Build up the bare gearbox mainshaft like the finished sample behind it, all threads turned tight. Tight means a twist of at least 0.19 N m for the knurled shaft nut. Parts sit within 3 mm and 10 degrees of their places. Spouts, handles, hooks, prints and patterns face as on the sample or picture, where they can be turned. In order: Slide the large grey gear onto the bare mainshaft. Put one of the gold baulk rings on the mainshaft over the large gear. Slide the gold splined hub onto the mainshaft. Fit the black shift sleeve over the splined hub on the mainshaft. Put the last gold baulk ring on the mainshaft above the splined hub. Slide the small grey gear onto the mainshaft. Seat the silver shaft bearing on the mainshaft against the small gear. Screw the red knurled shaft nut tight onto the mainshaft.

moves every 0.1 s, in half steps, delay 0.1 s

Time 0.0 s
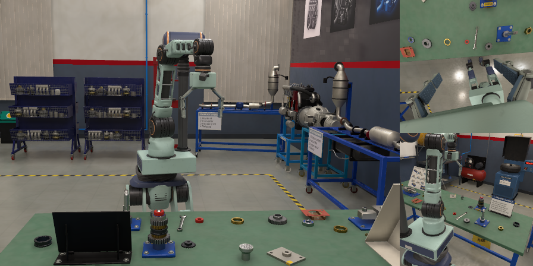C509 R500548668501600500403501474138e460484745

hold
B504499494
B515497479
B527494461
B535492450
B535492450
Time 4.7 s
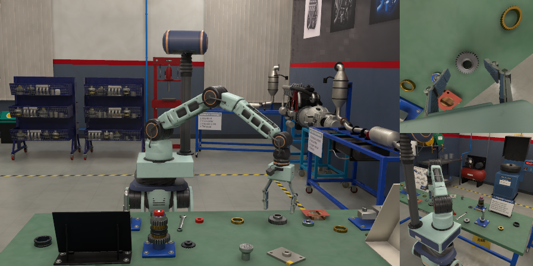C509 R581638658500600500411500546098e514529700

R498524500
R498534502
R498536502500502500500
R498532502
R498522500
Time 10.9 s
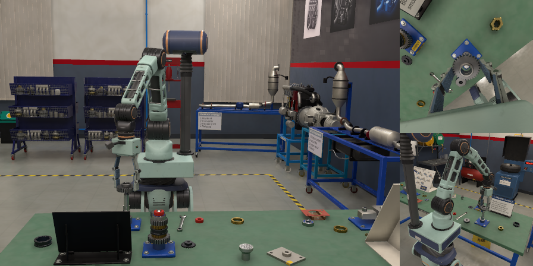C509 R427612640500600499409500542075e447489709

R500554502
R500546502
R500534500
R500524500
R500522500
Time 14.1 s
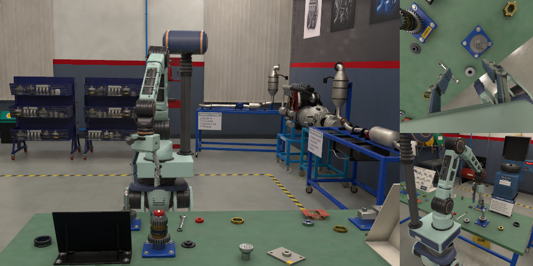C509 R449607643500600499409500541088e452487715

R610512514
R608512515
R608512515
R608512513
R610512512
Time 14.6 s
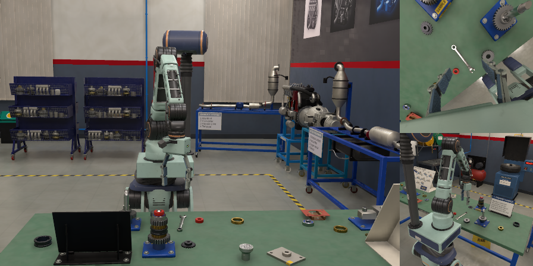C509 R478610647500600499409500541088e460488715

R610514514
R608514515500500500500
R606516513
R606522513
R604530513
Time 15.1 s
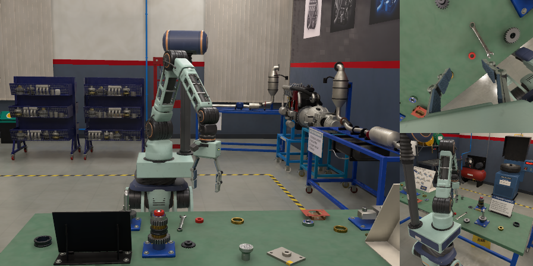C509 R508614651499600500409499542088e471492711

R600540513
R589556512
R575570509
R559576507
R537574505
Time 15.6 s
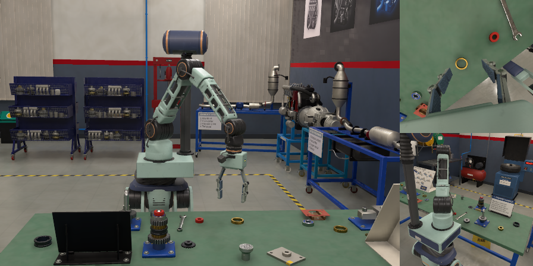C509 R533627654499600500409499541088e487502703

R516562503
R506544501
R502524500
R500510500
R498502500
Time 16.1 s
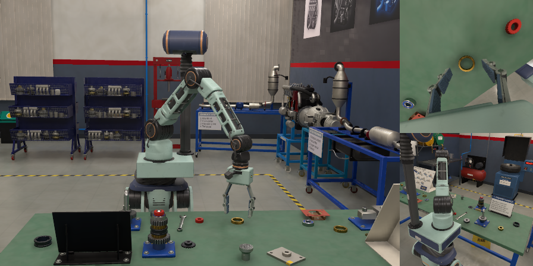C509 R539642655499600500409500541088e495510699

hold
hold
hold
R498512500502500500486
R498522500
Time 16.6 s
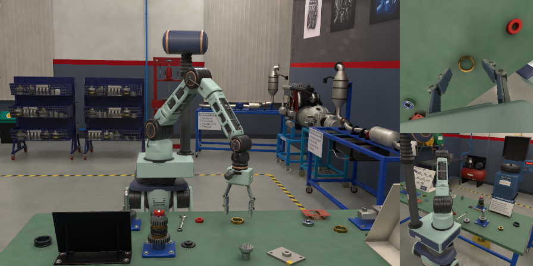C509 R539642655500600500409500541088e495510699

R498526498500502498500
R500520500
R498512500
hold
hold
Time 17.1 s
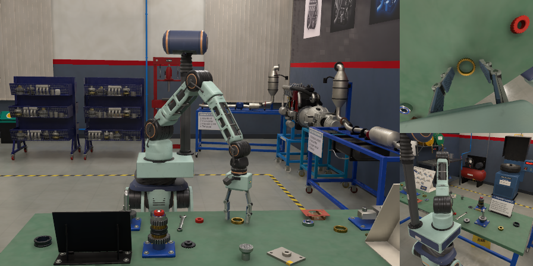C509 R538647655501600500409500542074e496512696

hold
R500500500500500500460
R500500500500500500460
R500500500500500500460
R500500500500500500460
R500500500500500500460
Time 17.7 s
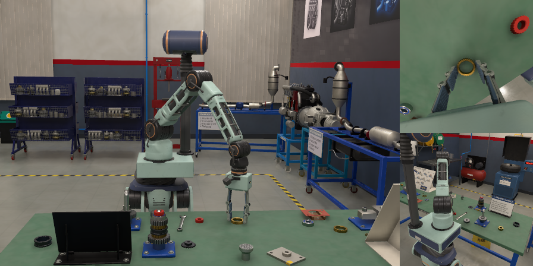C509 R538647655501600500409501542051e496512696

R500500500500500500490
R500500500500500500490
R500500500500500500490
R500492500
R500476500
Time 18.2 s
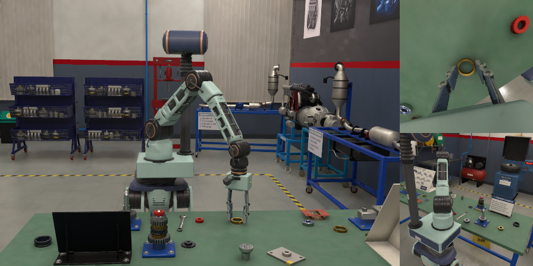C509 R538647655501600500409501542051e496512696

R500454500
R500436500
R494420499
R484406497
R463404495
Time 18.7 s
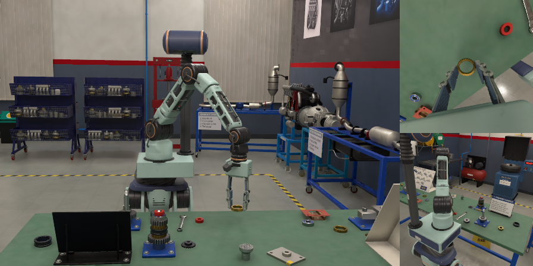C509 R537631654501600500409501542051e491505701

R441414491
R421434489
R407452488
R400468487500502502500
R396480485
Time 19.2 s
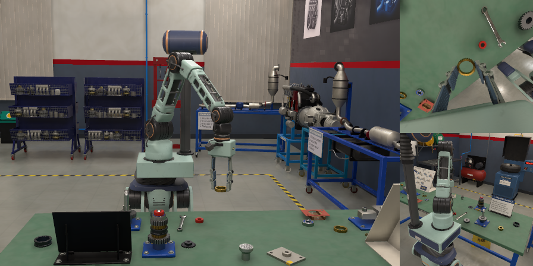C509 R518612652501600500409501542051e476493710

R394486485
R394488487
R392488487
R392490485
R394490485
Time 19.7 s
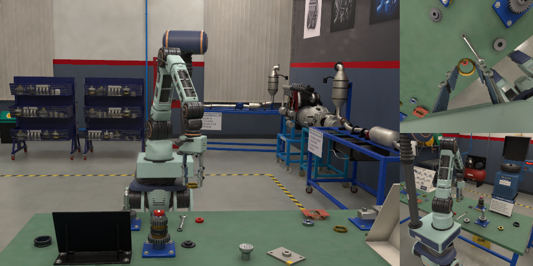C509 R489608648501600499410501543051e463488715

R394490487
R394488487
R394488487
R394490485
R394490485
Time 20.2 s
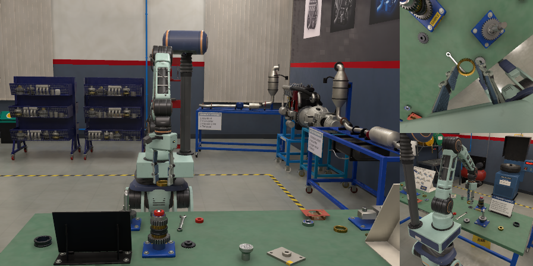C509 R460606644501600499410501543051e455486717

R394490487
R396492487
R406500486
R423510489
R447518493
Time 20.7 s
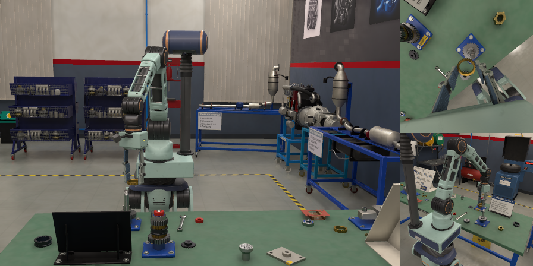C509 R433604641501600500410501543051e449487714

R474524498
R492520499
R500510500
hold
hold
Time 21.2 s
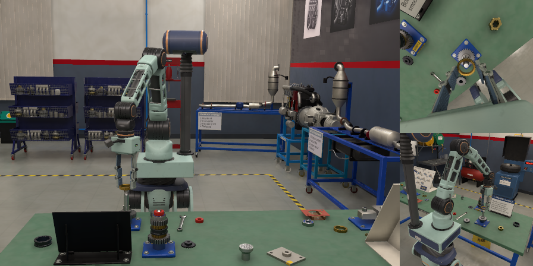C509 R427609640500600499410500543051e447489710

hold
R500500500
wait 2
R500514500
R500528500
R500544500
R500554500
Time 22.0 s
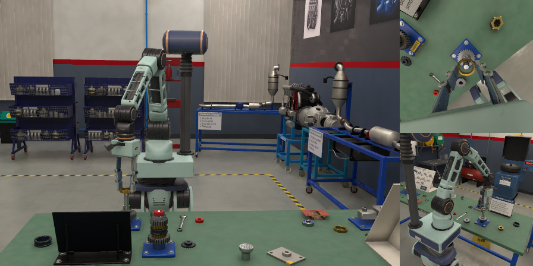C509 R427613640500600499410500543051e447490708

R500560500
R500558502
R500550502
R500538500
R500526500
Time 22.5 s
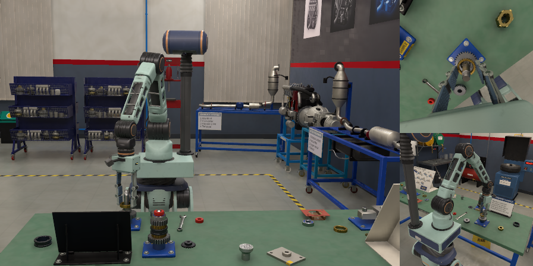C509 R427628640500600500410500543051e446494699

R500520500
R502518500
R500516500
R500510502
hold
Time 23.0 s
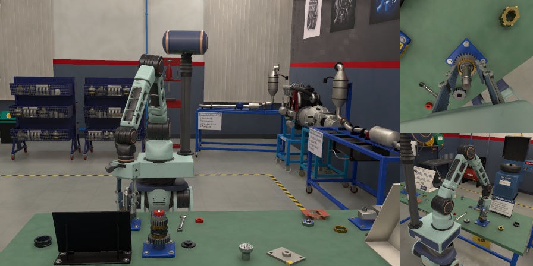C509 R427633640500600499410500543051e445497695

hold
hold
R500500500500500500518
hold
hold
hold
